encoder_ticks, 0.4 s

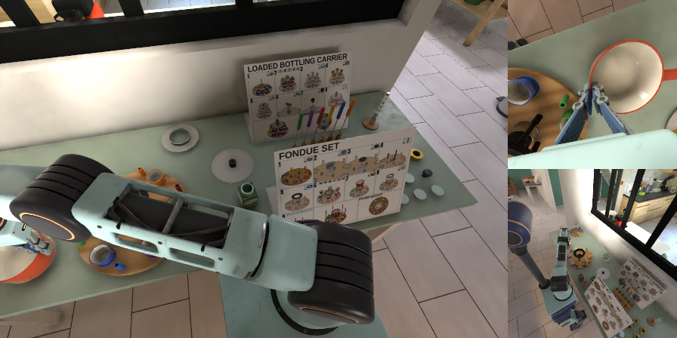R joints -63 74 9 41 -8 60 72, 310 654 72, 1 9 -100, 6 99 9, 3. Torso joints 405. Base. Camera -10 120 750, 55 -13 -83, -23 -97 0
1330,2887,2147,2520,1962,2735,2870,3,405,0,0,2048

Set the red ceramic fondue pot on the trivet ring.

1368,2824,2193,2562,1947,2756,2685,0,405,0,0,2048
